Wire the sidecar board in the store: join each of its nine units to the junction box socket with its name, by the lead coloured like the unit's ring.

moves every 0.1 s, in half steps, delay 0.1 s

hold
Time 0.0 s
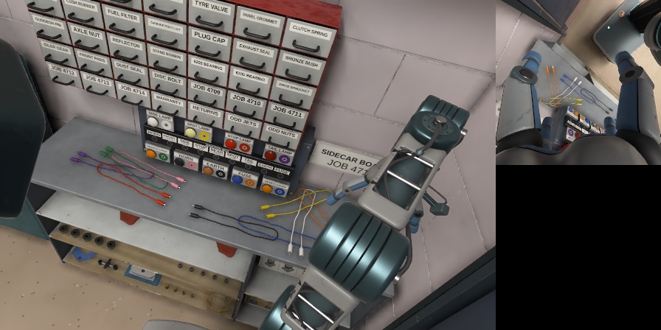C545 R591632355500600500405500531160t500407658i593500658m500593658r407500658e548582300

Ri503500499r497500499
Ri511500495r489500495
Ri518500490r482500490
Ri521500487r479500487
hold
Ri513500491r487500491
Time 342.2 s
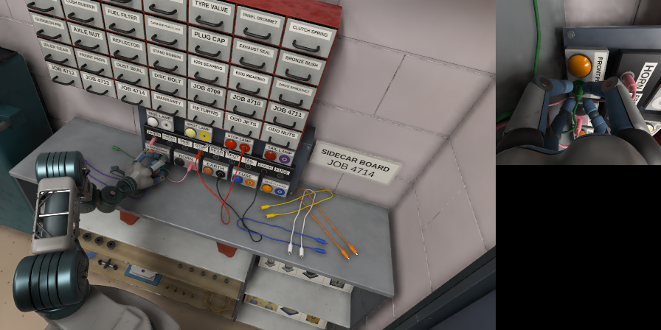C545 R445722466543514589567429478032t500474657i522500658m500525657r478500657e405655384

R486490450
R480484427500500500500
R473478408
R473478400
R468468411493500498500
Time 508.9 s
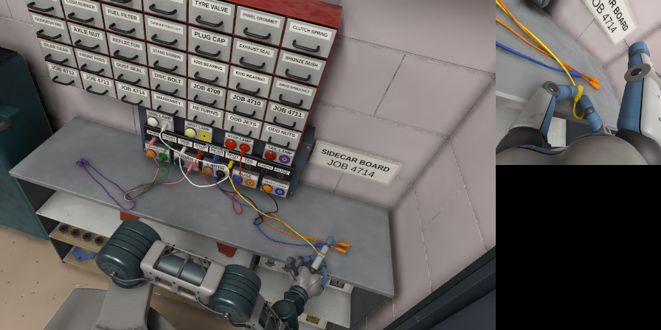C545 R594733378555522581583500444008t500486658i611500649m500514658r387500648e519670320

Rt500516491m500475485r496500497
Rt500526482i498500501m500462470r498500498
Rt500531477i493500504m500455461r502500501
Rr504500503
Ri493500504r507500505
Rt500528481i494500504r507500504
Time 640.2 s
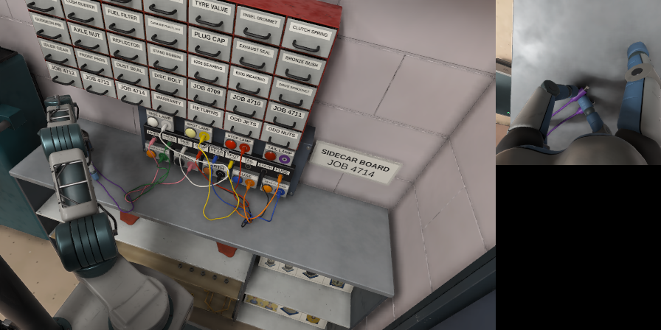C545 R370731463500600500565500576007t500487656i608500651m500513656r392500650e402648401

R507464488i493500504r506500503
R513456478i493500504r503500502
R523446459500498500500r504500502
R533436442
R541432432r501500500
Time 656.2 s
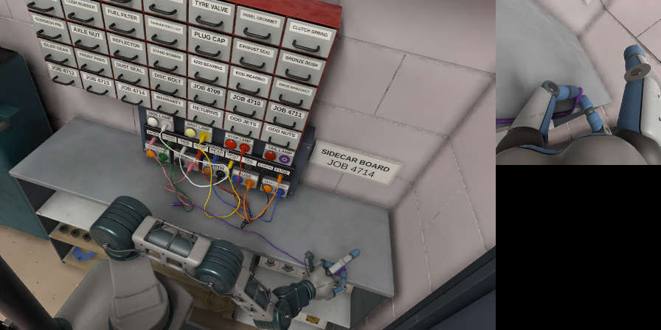C545 R612733371581524553555500416006t500488656i603500653m500513657r396500652e509674337

Ri483500507
Ri480500508
Ri480500507r501500500
Ri479500505
Ri479500504
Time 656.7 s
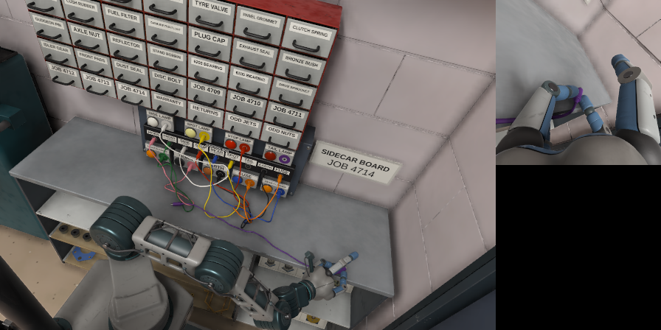C545 R612733371581524553555500416006t500488656i584500661m500513657r399500655e509674337

Ri479500503
Ri479500501
Ri479500500
hold
hold
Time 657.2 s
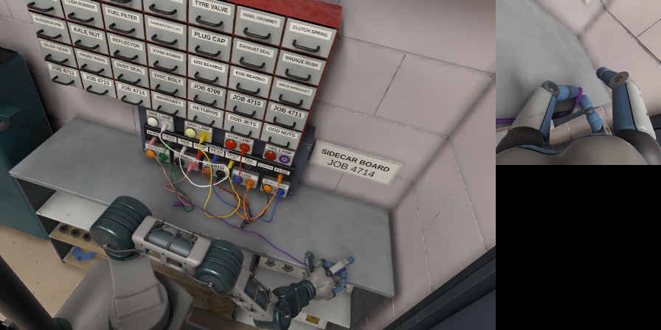C545 R612733371581524553555500416006t500488656i554500665m500513657r400500655e509674337

R499494496
R498482492
R499466488498502500500
R500458484499502502500
R503444477497504505500e519416495
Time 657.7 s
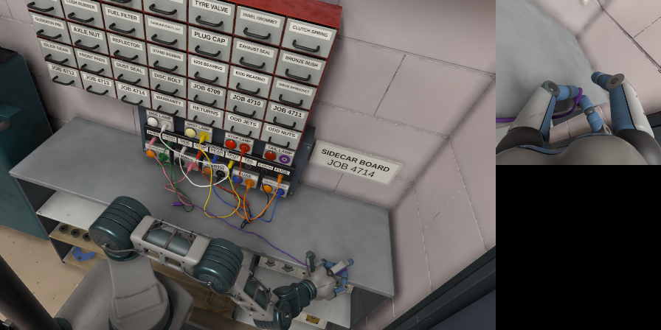C545 R612730369581525553554500416006t500488656i545500664m500513657r400500655e508670337

R505434470496506507500e526400496
R511430479496506507500e514406505
R514430490498504507500e505422513
R520432499498504507500e507426519
R524436504496504507500e502436524
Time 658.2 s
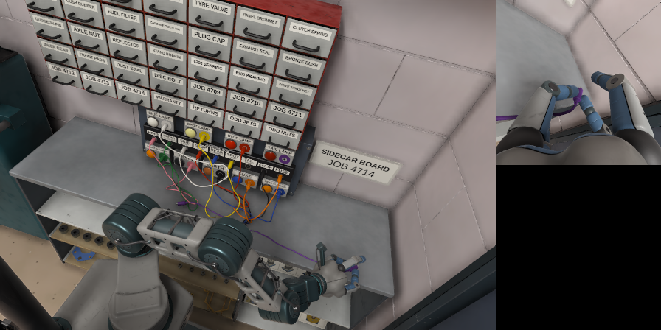C545 R614713364582530548550501413006t500488656i545500664m500513657r400500655e511648337

R525442510496506507500
R528452514496506507500
R535464516496508507500
R538476520496508507500
R529486518497506505500
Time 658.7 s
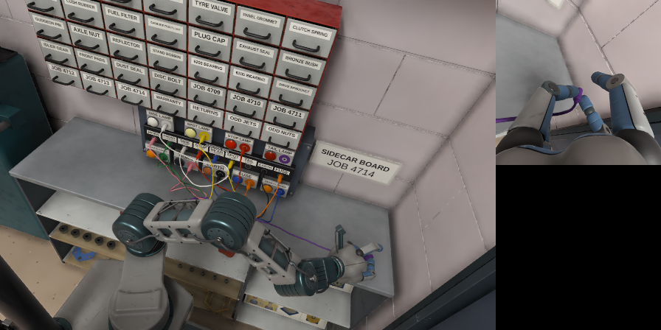C545 R621699366583538542545501411006t500488656i545500664m500513657r400500655e511636345

R519492512499504502500
R510496506
hold
hold
hold
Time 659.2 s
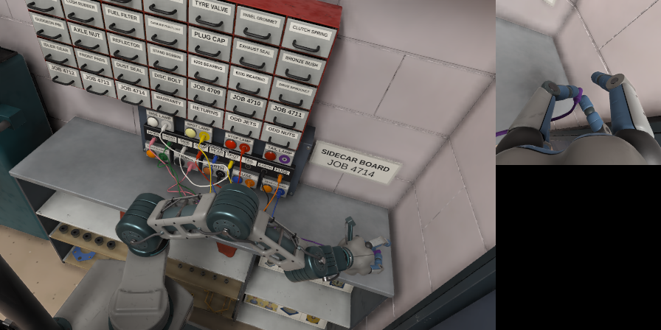C545 R626697369583540539542500409006t500488656i545500664m500513657r400500655e513634348

hold
hold
hold
R498502500
hold
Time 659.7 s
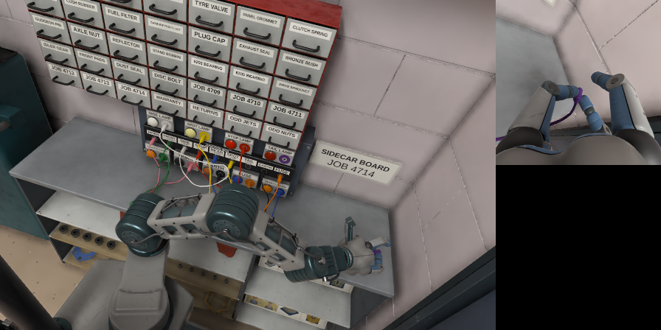C545 R626697369583540539542500409006t500488656i545500664m500513657r400500655e513634348

hold
hold
Ri497500498r505500502
Ri480500496r506500502
Ri480500496r520500507
Ri480500495r520500507
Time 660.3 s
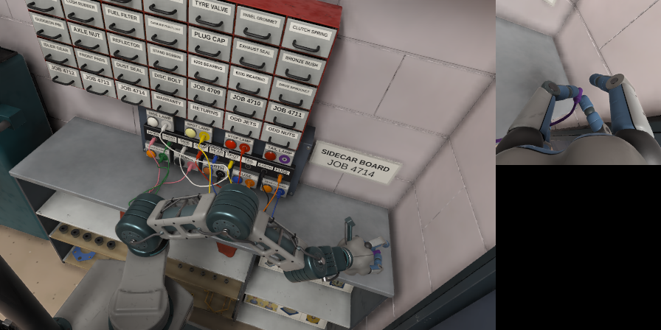C545 R625697369583540539543500409006t500488656i536500662m500513657r404500656e513634348

Ri488500496r520500506
Rr521500504
Rr521500503
Rr521500502
Rr521500501
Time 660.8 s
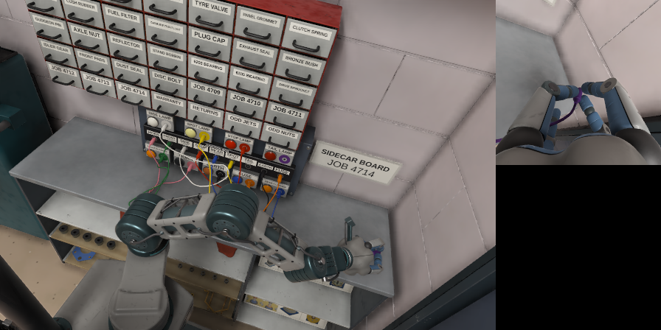C545 R626697369583540539543500409006t500488656i521500658m500513657r435500664e513634348

hold
hold
R514490499
R530480497500502498500
R548470492501502498500
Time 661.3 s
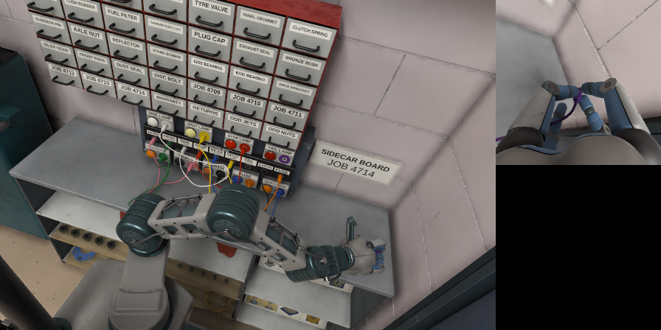C545 R628696369583540539542500409006t500488656i520500658m500513657r453500665e513635348

R558462492503502495500
R564456491503502495500
R561452495502502493500
R552444502502502493500
R544436510502500493500
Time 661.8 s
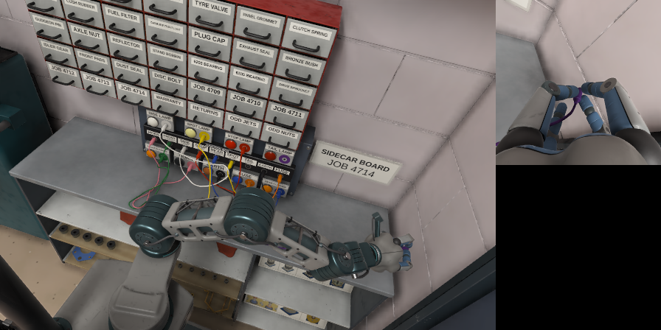C545 R643685367585536538541500409006t500488656i520500658m500513657r453500665e522636348

R530426521502498493500
R518420531504496491500
R509416537504496491500
R507418537504494493500e495488514
R505418538504494493500e497492511
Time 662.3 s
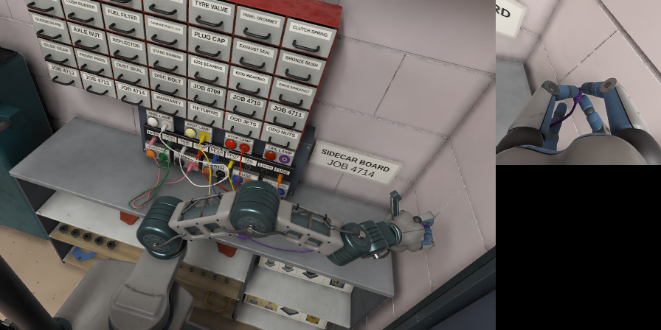C545 R649664375586529541543500410006t500488656i520500658m500513657r453500665e525633351

R504418540504494491500
R504418540504494491500
R505420538504494491500
R504426534502494493500
R503436530502496493500
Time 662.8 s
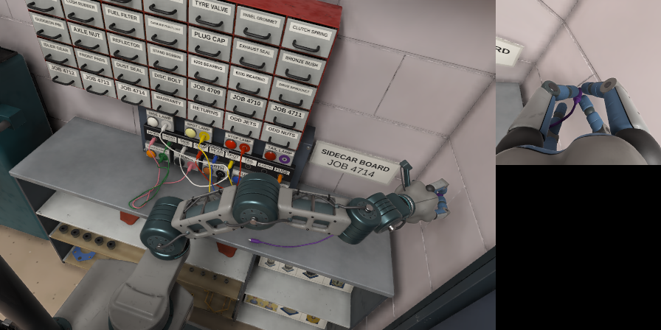C545 R651640386586521547548500413006t500488656i520500658m500513657r453500665e525629354

R501452522503496495500
R501468514
R502486508
R500496502
hold
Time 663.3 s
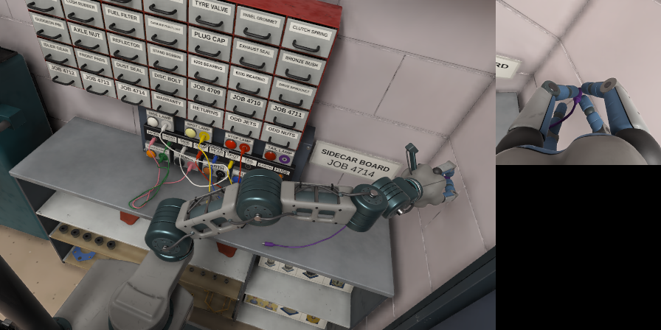C545 R651633390585518549550500413006t500488656i520500658m500513657r453500665e526628355

hold
hold
hold
hold
R502490510501500498500
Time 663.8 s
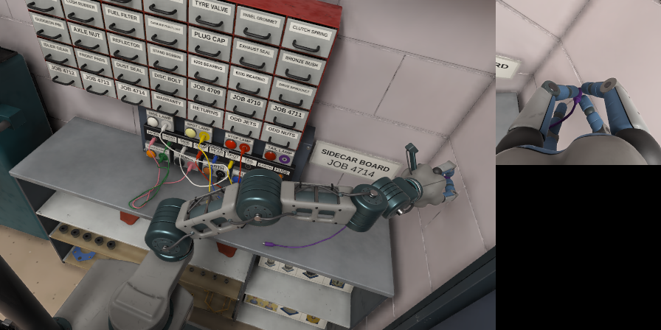C545 R651633390585518549550500413006t500488656i520500658m500513657r453500665e526628355

R505478521
R508466531501500498500
R509458535503500495500
R510454539502500493500
R510456539503500495500
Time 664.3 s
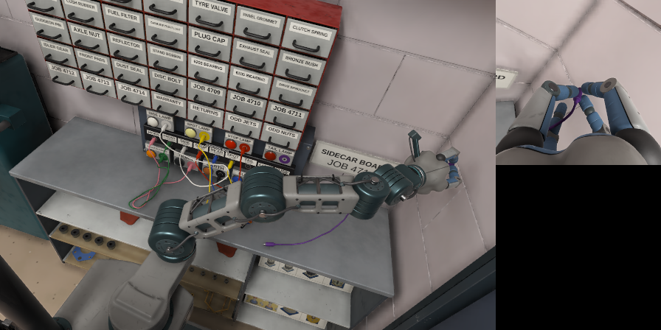C545 R653625397586515550550500414006t500488656i520500658m500513657r453500665e528627357

R510456539503500495500
R509458535503500495500
R505468528
R502480518501500498500
R502490508
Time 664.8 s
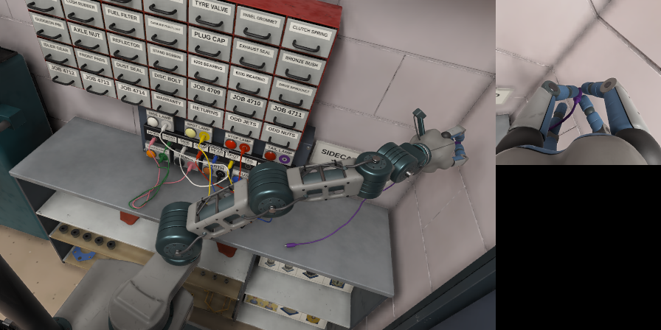C545 R655615406586511550550500414006t500488656i520500658m500513657r453500665e532628361

R501496504
hold
hold
hold
hold
